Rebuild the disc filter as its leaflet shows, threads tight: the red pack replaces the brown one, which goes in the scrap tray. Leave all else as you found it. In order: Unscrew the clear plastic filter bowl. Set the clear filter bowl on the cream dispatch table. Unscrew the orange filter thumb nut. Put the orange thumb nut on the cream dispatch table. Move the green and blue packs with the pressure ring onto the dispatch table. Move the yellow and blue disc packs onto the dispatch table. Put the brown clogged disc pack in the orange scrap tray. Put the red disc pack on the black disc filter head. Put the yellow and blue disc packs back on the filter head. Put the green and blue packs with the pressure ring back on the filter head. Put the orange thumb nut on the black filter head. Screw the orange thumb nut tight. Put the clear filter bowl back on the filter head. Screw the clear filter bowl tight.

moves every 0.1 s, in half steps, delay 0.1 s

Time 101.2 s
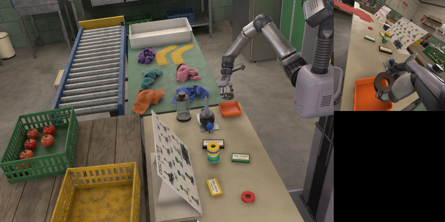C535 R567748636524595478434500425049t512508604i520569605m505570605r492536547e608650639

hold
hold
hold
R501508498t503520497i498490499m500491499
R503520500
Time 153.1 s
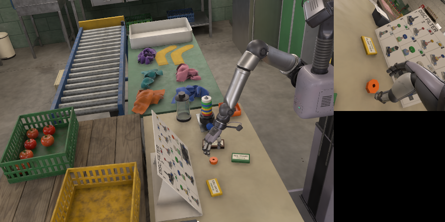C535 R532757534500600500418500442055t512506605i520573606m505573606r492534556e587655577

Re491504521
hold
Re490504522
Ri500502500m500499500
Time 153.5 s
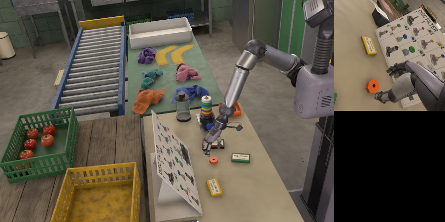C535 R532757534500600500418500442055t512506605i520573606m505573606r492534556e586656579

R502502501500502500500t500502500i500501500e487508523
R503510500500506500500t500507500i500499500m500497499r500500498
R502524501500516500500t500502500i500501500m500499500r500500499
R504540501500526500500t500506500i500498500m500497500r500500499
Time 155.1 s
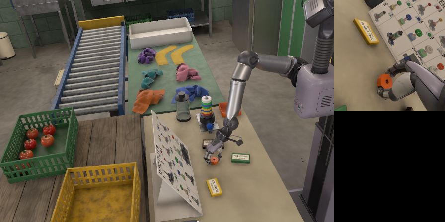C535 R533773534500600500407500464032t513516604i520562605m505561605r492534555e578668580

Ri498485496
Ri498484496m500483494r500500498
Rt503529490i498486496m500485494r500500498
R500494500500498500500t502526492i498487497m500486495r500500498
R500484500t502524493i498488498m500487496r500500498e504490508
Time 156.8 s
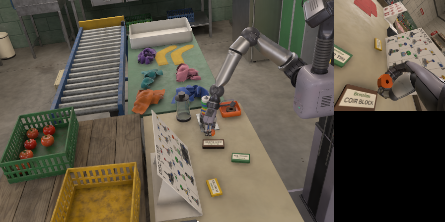C535 R532748557499600499447499415032t513517604i520561606m505561605r492536547e587652609

R505418622503408500500e521502560
R505424615501406498500e508514548
R504434603501408498500e495524532
R502446589501410498500t502522494e485530516
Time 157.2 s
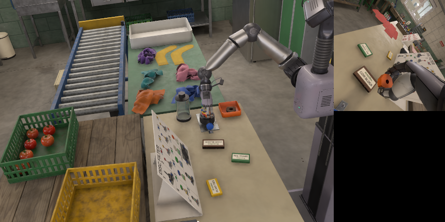C535 R533735576499600500495500400031t513517604i520561605m505561605r492536547e591652620

R502456587501414498500
R502460597500418500500t501521494i498490498m500489496
R502470609500422500500t501520495
R504480619500424500500i498491498
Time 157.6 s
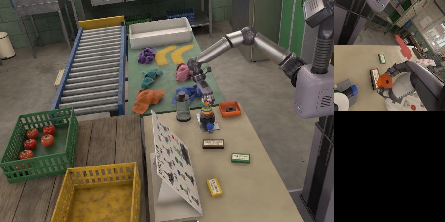C535 R533726594499600499548500412031t513517604i520561605m505561605r492536547e588657623

R505492609501428498500t501519495m500490497
R504498591503434500500
R503500567503446500500
R502500542501460498500
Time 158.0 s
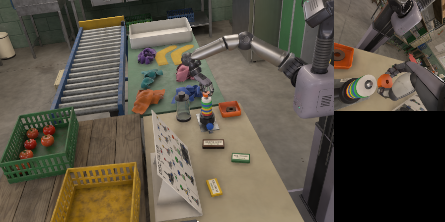C535 R533725611500600499578500437031t513517604i520561605m505561605r492536547e584664624

R501500524500476500500t501520494
R501500511t500515497i499494499m500492498
hold
Rt500516497i499493499
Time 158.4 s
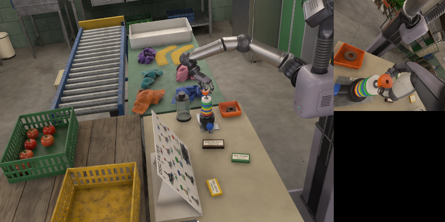C535 R533725616500600499586500449032t513517604i520562605m505561605r492536547e583666623

hold
hold
hold
Re501508511
Rt501515497m500492497e502516522
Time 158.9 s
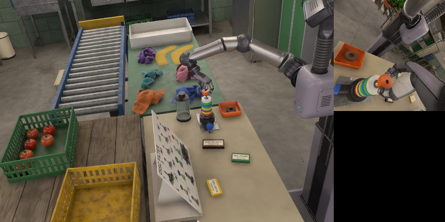C535 R533725616500600499586500449032t512517605i520562605m505561606r492536547e583667623

Re505524532
Re504530534
Re505532532
Re503534531
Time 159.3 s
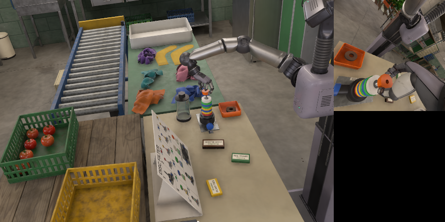C535 R533725616500600499586500449032t512517605i520561605m505561605r492536547e583670627

Re503534528
Re501536524
R504502498
R505510497503500500500
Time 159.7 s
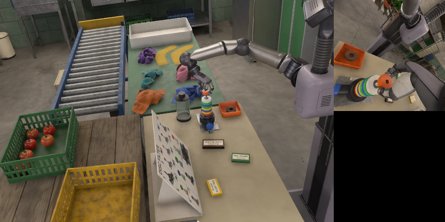C535 R533725616500600499586500449032t512517605i520561605m505561605r492536547e584675632

R505516497e502516510
R505520497
R504520495
R503518497
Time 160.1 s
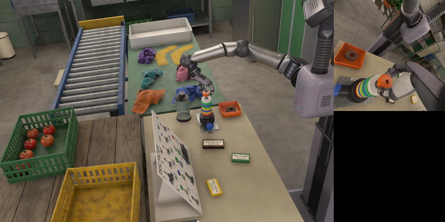C535 R533728616500600500586500449032t512517605i520561605m505561605r492536547e584678634

R503516497
R503514497
R503510497500528500500
R501506498500574500500
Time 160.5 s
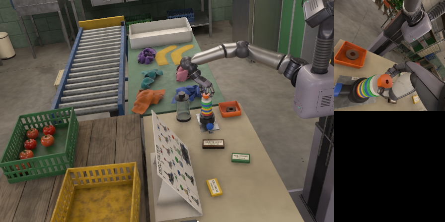C535 R533731616500600501586500448032t513516605i520561605m505561605r492536547e584679634

R501502498499614502500t501517496
R501502498499638502500t501519495i499492498m500491497
R500502497499646502500t502521494i499490498m499489497
R500502497498650499500t503523493i499489497m499488496e608506589
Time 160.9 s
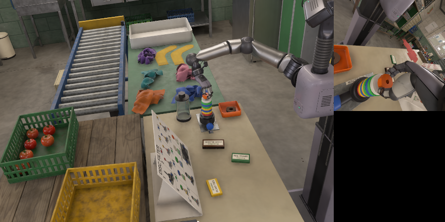C535 R533731616499600502542502409031t512517604i520561605m506561605r492536547e591678643

R500502497497652500500t503524493i499488498m499487496
R500502497497652500500e610524571
R500502497496646502500
R500502497495638503500t502522494
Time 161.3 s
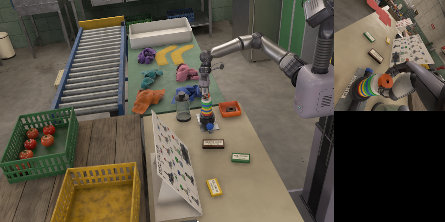C535 R533731616501600503462503408031t513518604i521561606m505561605r492536547e608679657

R500502497496630505500t502520494i498489497m500488496
R500502497497626503500t501519495i498490498e531504512
R500502497497626503500m500489497
R498502499499630502500
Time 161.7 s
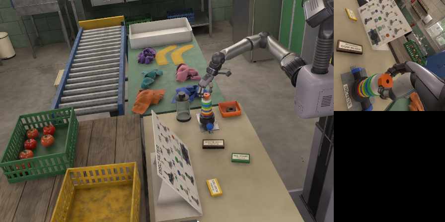C535 R533731616501600501410502456031t513518604i520562605m505561605r492536547e618681662

R500502500500636503500
R500502500500642503500
R502502501502648504500
R502502501502650504500
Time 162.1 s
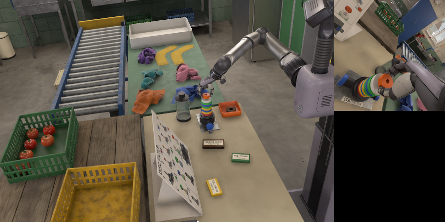C535 R533731616502600500404502529031t513518604i520562605m505561605r492536547e614674658

R502502501503652503500t501516496i498491498m500490497
R502502501504652501500t500508499i499496500m500495499e405460398
R503502503504652501500t499500500i500501500m500501500
R504502501503652500500t500501500
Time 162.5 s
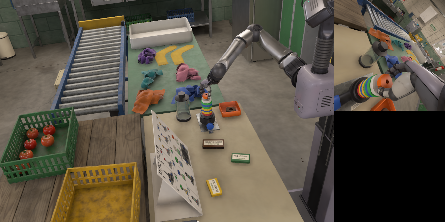C535 R533731616500600499457501590033t513516605i520561606m505561605r492536547e600662643

R506502499503652500500
R504500495503650500500t501502500i500499500m500499500r500499502e437500403
R503500497503650500500t502506500i500497500m500498500r500497508e448492396
R501498496503650500500t503511498i500495499m500496499r500498506e453496395
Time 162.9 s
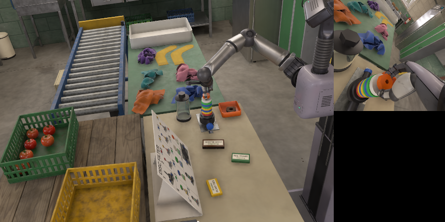C535 R534732616501600499537500593036t510513605i520562605m505561605r492536548e588662629

R500496497502650501500t503514498i499495499m500496499r500500501e459506408
R497494497503620503500t504511498i499498499m500498499r500501499e468512431
R497494500503578503500t503504500i500503500m500504500r500500501
R500494500502540501500t504497500i500507500m500508500r500499503
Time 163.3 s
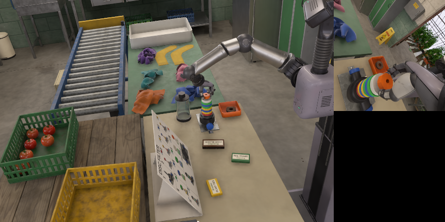C535 R533732615501600500590499543032t509515604i520561605m505559605r492535552e581662614

Rt503495500i500507500m500508500r500499503
Rt503495500
Rt503497500i500502500
Rt501499500
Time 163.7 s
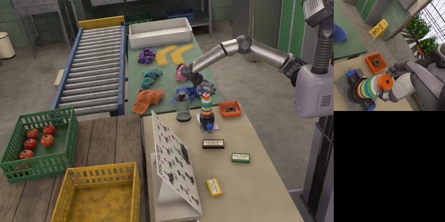C535 R533732616500600500595500532045t512511604i520568605m505568605r492533555e580663612

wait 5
R501498496
hold
hold
hold
R501498496500454500500e510470459
R501496496500408500500
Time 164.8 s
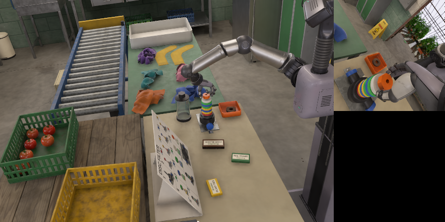C535 R533732616500600500595500532045t513510604i520568605m505568605r492533555e580663612

R503494497502372501500
R504494498500358500500
R504496501500352500500
R502496501501350498500
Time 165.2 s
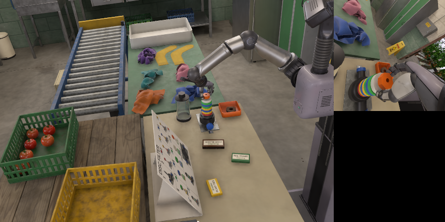C535 R533732615500600500562500579045t513510604i520568605m505568605r492533555e585653605

R501498498501350498500e571434529
R504498495501350498500
R502498494500350500500e575456566
R503498493500350500500
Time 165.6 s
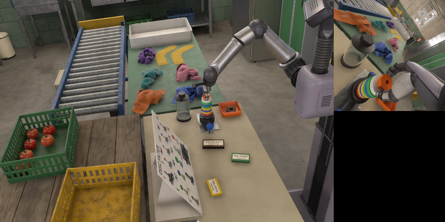C535 R533732616500600501483499599045t513510604i520568605m505568605r492533555e596642608

R503500493500350500500e574486596
R505500494500352500500e568504606
R505500494500368500500e559522612
R504500495500386500500e548534600
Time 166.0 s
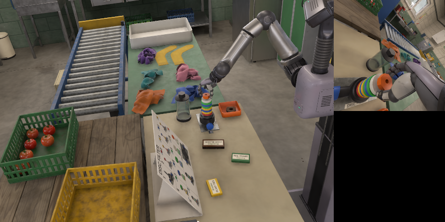C535 R533732616500600500416500554045t513510604i520568605m505568605r492533555e607639622

R501500496500402500500
R498498496502408501500e537580617
R497498497500408503500e538626641
R500498497500406503500e531668643
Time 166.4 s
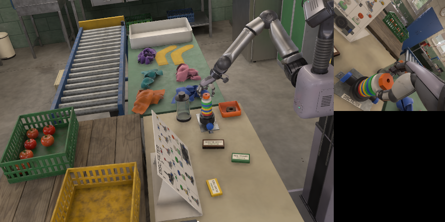C535 R533732615501600500400501498045t513510604i520568605m505568605r492533555e614646639

R500500500499400502500e520678616
R502498501500392500500e501650572
R503498503500382500500
R503498503500370500500
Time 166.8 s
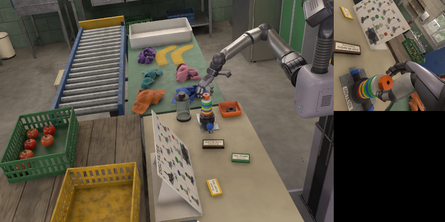C535 R533732615501600501415501447045t513510604i520568605m505568605r492533555e617671658

R503496500499358502500
R500496497496352502500
R498496493495348503500
R499496492494348501500
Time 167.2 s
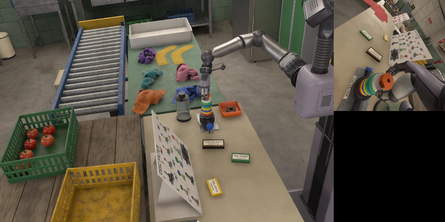C535 R533732616501600503473503404045t513510604i520568605m505568605r492533555e607676655

R499496492496348499500t499505500i500496500m500497500
R501498493496348499500t499506500i500495500m500496500
R502498494498356499500i500495500m500496500
R504498495498398499500t500504500i500496500m500496500
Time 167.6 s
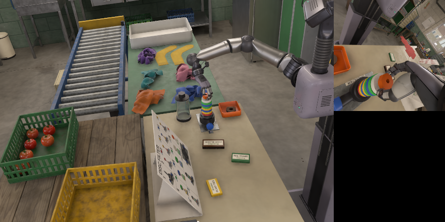C535 R533732616500600501554501416039t512513604i520565605m505566605r492533555e590677641

R504496498498454499500i500499500m500499500
R503496500500526500500t501514498i500494499m500495499r500501498e515504520
R503498500500584500500t501525493i499488497m500491497r500500497
R503498500500624500500t502526492i499487497m500490497
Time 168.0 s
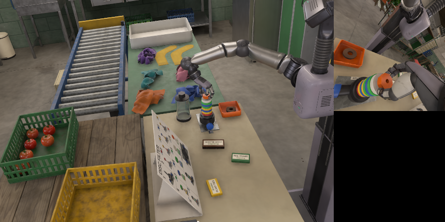C535 R533732615500600500581500441034t513516604i520563605m505562604r492534555e584678635

R504498498500642500500t503523493m500490497r500500498
R503498497500648500500t503519495i499489498m500491498r500500498
R503498497499648502500t503516497i498491499m500493499r500500498
R503498497499648502500t503512497i498492499m500495499r500500498e612508575
